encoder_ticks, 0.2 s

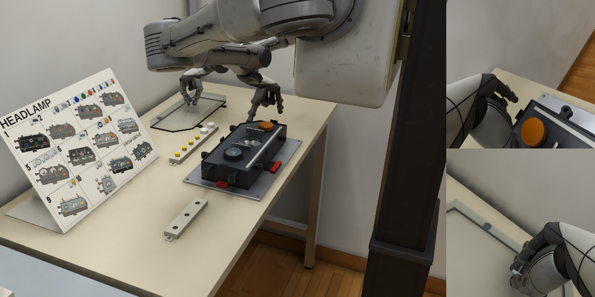R joints 28 56 -49 75 43 -34 34, 678 -495 45, 0 0 -100, 100 0 0, 1, tips 17 40 134, 25 58 135, 6 58 135, -11 47 60. L joints 73 -9 -94 81 76 -38 -11, 336 -348 112, 0 0 -100, 44 90 0, 73, tips 9 10 133, 17 -112 134, 6 -47 81, -11 -43 71. Torso joints 891. Base. Camera -113 905 694, 38 -80 -47, -90 -43 -1
2363,2682,1496,2907,2537,1663,2435,1,17,40,134,25,58,135,6,58,135,-11,47,60,2882,1940,979,2968,2914,1612,1919,73,9,10,133,17,-112,134,6,-47,81,-11,-43,71,891,0,0,2048

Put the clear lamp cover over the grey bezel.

2364,2685,1497,2913,2537,1659,2437,0,16,54,130,24,51,133,6,53,132,-11,47,60,2880,1947,978,2977,2906,1613,1930,67,10,5,133,17,-105,135,7,-47,81,-11,-44,71,891,0,0,2048
